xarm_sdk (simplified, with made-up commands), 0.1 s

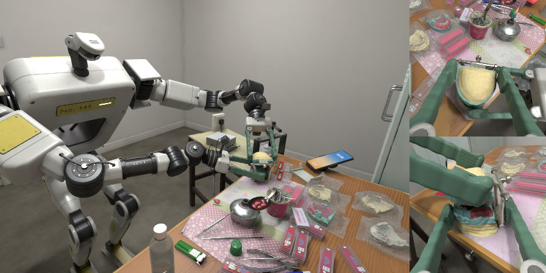R 744 350 29, 75 61 -24, 63 -78 0, 85. L 755 352 92, 52 -63 -57, -77 -64 0, 73. Camera 1070 -345 453, -60 71 -37, 76 65 1
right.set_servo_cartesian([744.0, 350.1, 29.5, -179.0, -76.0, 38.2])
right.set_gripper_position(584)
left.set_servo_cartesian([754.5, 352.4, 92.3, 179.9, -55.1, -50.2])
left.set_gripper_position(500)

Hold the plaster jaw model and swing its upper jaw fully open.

right.set_servo_cartesian([744.2, 350.1, 29.5, -179.5, -76.0, 38.5])
right.set_gripper_position(555)
left.set_servo_cartesian([754.6, 352.3, 92.9, 180.0, -54.7, -50.2])
left.set_gripper_position(467)
